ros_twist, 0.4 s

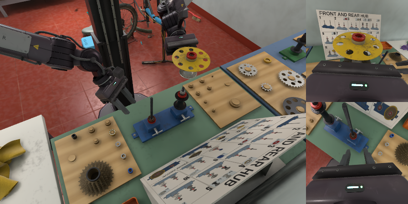R 369 -103 125, 44 35 -83, 62 -78 0, 41. L 398 121 241, 94 -25 -21, -26 -97 0, 24. Base. Camera 746 -216 653, -53 30 -80, 49 87 0

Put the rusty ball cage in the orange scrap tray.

right_twist: {linear: {x: 0.044, y: 0.105, z: -0.015}, angular: {x: 0.15, y: -0.24, z: -0.60}}
right_gripper: {position: 0.041}
left_twist: {linear: {x: 0.000, y: 0.001, z: 0.000}, angular: {x: 0.00, y: 0.00, z: 0.00}}
left_gripper: {position: 0.000}
cmd_vel: {linear: {x: 0.000, y: 0.000}, angular: {z: 0.000}}
